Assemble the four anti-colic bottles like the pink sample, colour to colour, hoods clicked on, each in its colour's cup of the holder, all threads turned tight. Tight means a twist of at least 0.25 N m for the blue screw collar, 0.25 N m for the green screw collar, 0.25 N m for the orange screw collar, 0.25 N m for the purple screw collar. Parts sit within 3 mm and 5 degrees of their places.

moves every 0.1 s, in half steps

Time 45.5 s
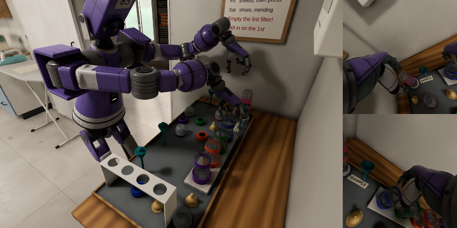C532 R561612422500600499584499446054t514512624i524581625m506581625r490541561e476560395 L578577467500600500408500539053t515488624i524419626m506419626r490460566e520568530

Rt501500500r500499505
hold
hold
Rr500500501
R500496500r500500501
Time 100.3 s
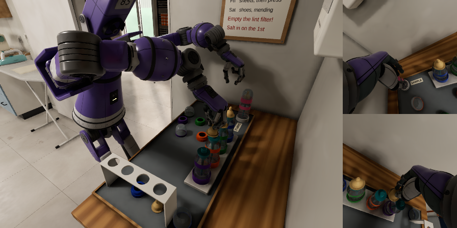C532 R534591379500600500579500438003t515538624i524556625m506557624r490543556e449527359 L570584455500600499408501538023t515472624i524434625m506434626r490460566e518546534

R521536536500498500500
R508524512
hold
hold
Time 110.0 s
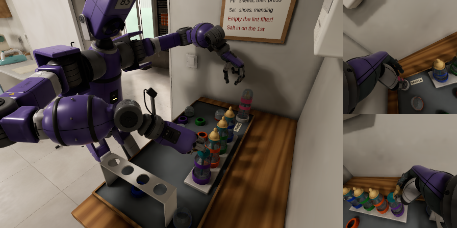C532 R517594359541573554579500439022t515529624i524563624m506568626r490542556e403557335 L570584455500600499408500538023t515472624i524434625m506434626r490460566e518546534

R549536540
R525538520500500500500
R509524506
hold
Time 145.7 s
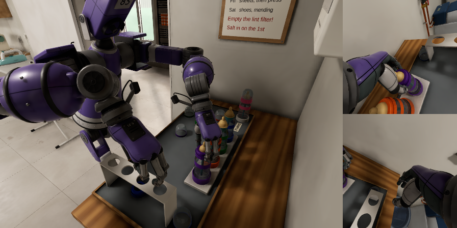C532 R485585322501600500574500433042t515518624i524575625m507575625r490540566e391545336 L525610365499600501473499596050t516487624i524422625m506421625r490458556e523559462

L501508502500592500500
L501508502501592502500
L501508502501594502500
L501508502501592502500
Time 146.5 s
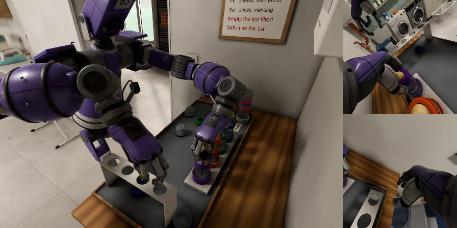C532 R485585322501600500574500433042t515518624i524575625m507575625r490540566e391545336 L525610365500600501571499571051t516488624i524422625m506421625r490457556e510562443

L503494501500486500500t500501500r500501500e524496527
L501488502499464498500t500501500i500498500m500498500
L500488504497446499500t500501500i500498500m500498500
L499490503497428499500t500504500i500494500m500495500r500500501
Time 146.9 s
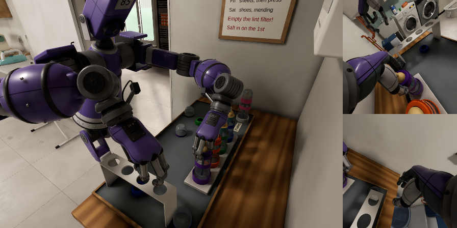C532 R485585322501600500574500433042t515518624i524575625m507575625r490540566e391546336 L525608365500600501554499584055t516490624i524419626m506419625r490458556e517562452

L498496501498414501500t499504500m500495500r500501505
L497498499498412501500t499503500r500501506
L497500499498412501500t499501500r500500506
L497502499501412502500r500501505e503472508
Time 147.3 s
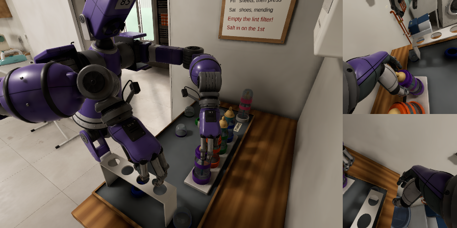C532 R485585322501600500574500433042t515518624i524575625m507575625r490540566e391546336 L525608365501600501496499600064t516493624i524414626m506414625r490459562e523557463

L497500499501406502500r500501504
L499500498500404500500
L499498498499400498500
L499500498499400498500
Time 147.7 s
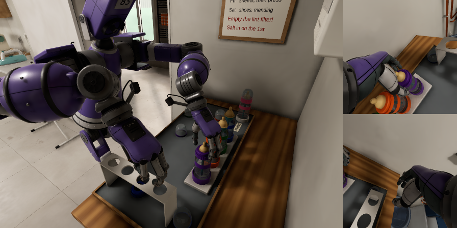C532 R485585322501600500574500433042t515518624i524575625m507575625r490540566e391545336 L525608365500600501435499576064t515493624i524414626m506414625r490460566e521553459

L501500497500398500500
L502500499500400500500
L500500500502400499500t500498500i500501500m500502500
L500500500502402499500t500495500i500504500m500505500
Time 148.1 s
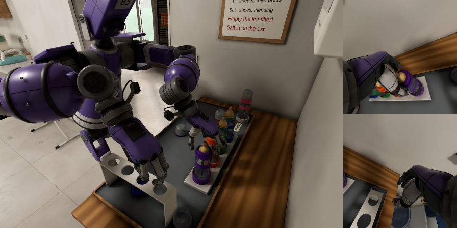C532 R485585322501600500574500433042t515518624i524575625m507575625r490540566e391545336 L525607365500600500401500514064t515493624i524414626m506414625r490460566e511554444

L497502499503402501500
L496502500501418502500t500495500i500505500m500504500
L497502502500444500500i500501500
L499502503502470499500t499500500i500501500
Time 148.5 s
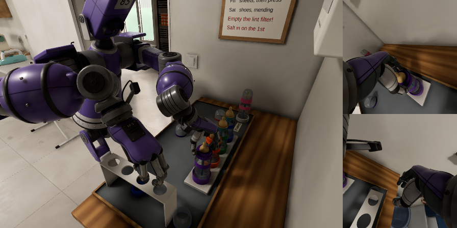C532 R485585322501600500574500433042t515518624i524575625m507575625r490540566e391545336 L525607365500600500409500459053t515488624i524419626m506419625r490460566e496557430

Lt500496500i500505500m500505500
L498502501500498500500m500505500
Lt500495500i500505500m500505500
Lt499500500i500501500m500501500
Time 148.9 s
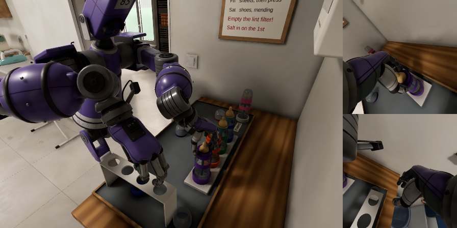C532 R485585322501600500574500433042t515518624i524575625m507575625r490540566e391545336 L525607365500600500411500454047t515485625i524423626m506423626r490460566e494557429

Lt500492499i499504499m500504499r500500499
Lt501483498i499508499m500508498r500500497
Lt502477496i499511498m500511497
Lr500500497
Lt502478495i499512498m500513497r500500497
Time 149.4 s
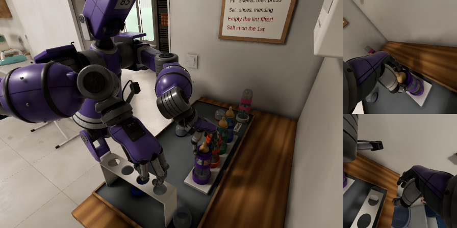C532 R485585322501600500574500433042t515518624i524575625m507575625r490540566e391545336 L525608365500600500411500454044t515483625i524424625m506424625r490460563e494557429

hold
Lr500500497
L499500498501502502500r500499497
L501504497501520502500
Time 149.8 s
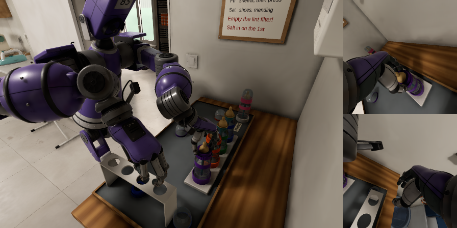C532 R485585322501600500574500433042t515518624i524575625m507575625r490540566e391545336 L525607365500600501411500454044t515483624i524424625m506424626r490460559e494557428

L501506497500546500500
L500508500498572501500r500499498
L500508500499588503500
L500508500499598503500e580494584
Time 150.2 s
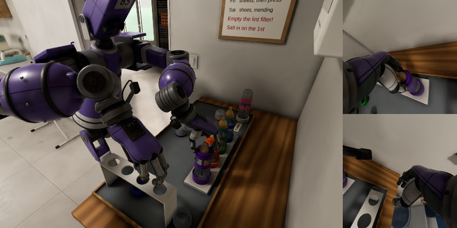C532 R485585322501600500574500433042t515518624i524575625m507575625r490540566e391545336 L525608365501600501400501497044t515483624i524424625m506424625r490458557e507556439

L500508500499600503500r500498499e570494583
L498508501499602503500e560500583
L498508501499600503500e548506576
L498508501500602504500
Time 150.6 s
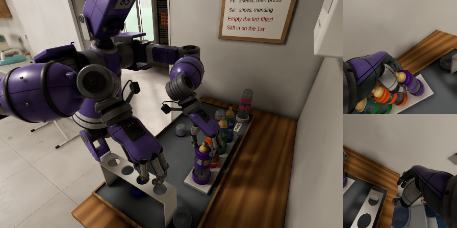C532 R485585322501600500574500433042t515518624i524575625m507575625r490540566e391545336 L525608365501600500422501563044t515483624i524424625m506424625r490457556e519555455

L498508501500600504500
L498508501499598503500
L498508501501594502500
L499508503501594502500
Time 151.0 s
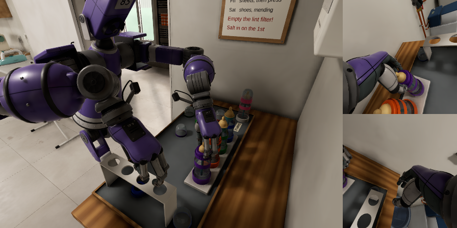C532 R485585322501600500574500433042t515518624i524575625m507575625r490540566e391545336 L525608365501600500480500598044t515483624i524424625m506424625r490457556e523559463

L498508501501592502500
L499508503501592502500
L501508502501594502500
L501508502501588502500
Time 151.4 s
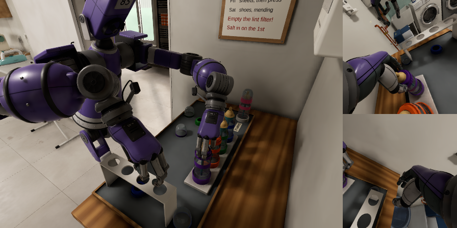C532 R485585322501600500574500433042t515518624i524575625m507575625r490540566e391545336 L525608365500600500542500591044t516483624i524424625m506424625r490457556e519564456

L498508501503570501500
L497506502503546501500t500487498i499507499m500508498e455476436
L499502503503522501500t500498500i500501500m500501500
L502500503502498499500t500501500i500499500m500499500
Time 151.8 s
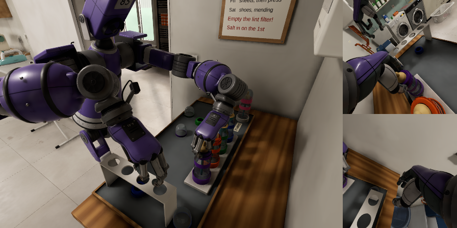C532 R485585322501600500574500433042t515518624i524575625m507575625r490540566e391545336 L525608365499600500571501570045t516484624i524424625m506424625r490457556e511561444

L501500502502468499500t500501500i500498500m500498500
L502500503502440499500t500501500i500498500m500497500e554502577
L501500502500422500500t500502500i500497500m500497500
L498500501500412500500t500506500i500492500m500492500r500501503
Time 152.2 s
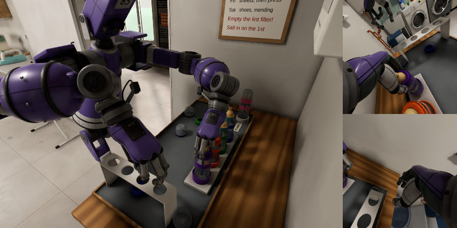C532 R485584322501600500574499433042t515518624i524575625m507575625r490540566e391545336 L525608365500600501541499591050t515486624i524422625m506421625r490457556e520561457

L497502499498412501500i500493500m500492500r500503506
L497500499498412501500t500504500r500503506
L497500499498412501500i500499500m500499500r500502506e505474508
L500498500500410500500r500500505e496488490
